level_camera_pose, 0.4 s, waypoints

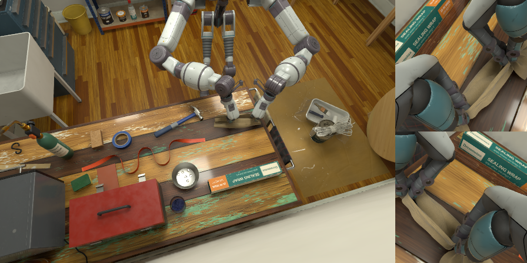R 203 1118 660, 0 97 26, 33 25 -91, 0, tips 19 50 153, 31 62 155, 4 61 154. L 344 1116 666, -1 97 26, 35 -24 91, 0, tips 21 -46 154, 30 -63 155, 5 -58 153. Base. Camera 1192, 0 90 44, 100 0 0
R551780415500597526533525409000t500500500i500500500m500500500 L586779417499597526535476591000t500500500i500500500m500500500 B500500500

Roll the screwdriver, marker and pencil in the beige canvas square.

R551780408500591541533538414000t507535483i497475489m503489494 L586779410501591541534461586000t505463483i498526488m502509495 B500499500
